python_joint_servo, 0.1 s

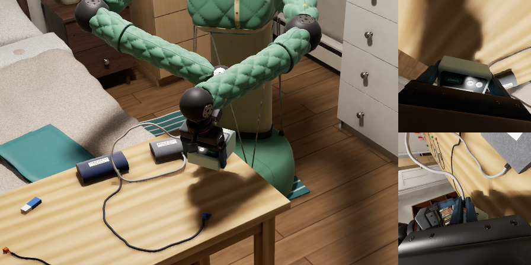R joints 88 14 -102 89 -155 83 8, 952 75 907, 85 -22 -48, -48 7 -87, 8. L joints 83 14 -79 45 83 -102 18, 1021 128 894, -21 2 -98, -22 -98 3, 96. Torso joints 613. Camera 2390 514 1931, -80 -23 -55, -25 97 -5
right.servo_j([1.529, 0.249, -1.787, 1.553, -2.698, 1.457, 0.144])
right.gripper.move(0.008)
left.servo_j([1.449, 0.248, -1.379, 0.783, 1.457, -1.785, 0.310])
left.gripper.move(0.096)
torso.move(0.613)

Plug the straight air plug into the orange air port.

right.servo_j([1.554, 0.233, -1.816, 1.546, -2.673, 1.441, 0.165])
right.gripper.move(0.000)
left.servo_j([1.451, 0.243, -1.375, 0.777, 1.464, -1.793, 0.320])
left.gripper.move(0.086)
torso.move(0.611)
